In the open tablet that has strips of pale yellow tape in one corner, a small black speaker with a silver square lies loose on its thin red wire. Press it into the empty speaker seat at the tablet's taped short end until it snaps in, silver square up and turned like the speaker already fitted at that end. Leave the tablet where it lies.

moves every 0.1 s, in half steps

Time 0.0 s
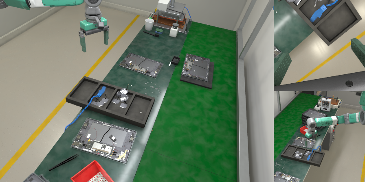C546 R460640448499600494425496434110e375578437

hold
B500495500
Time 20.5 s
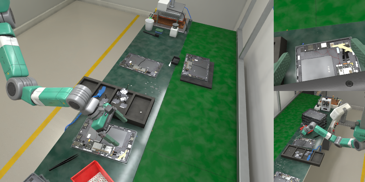C546 R496685361569570483476500403109e381672406

hold
hold
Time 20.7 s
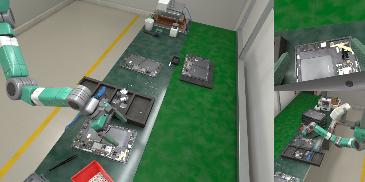C546 R496685361569570483476500403109e381672406

hold
hold
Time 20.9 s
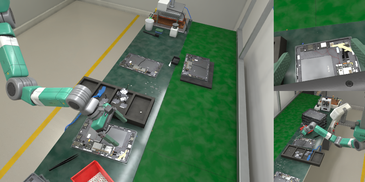C546 R496685361569570483476500403109e381672406

hold
hold
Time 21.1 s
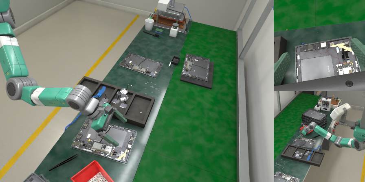C546 R496685361569570483476500403109e381672406

hold
hold
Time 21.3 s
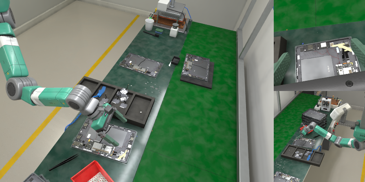C546 R496685361569570483476500403109e381672406

done
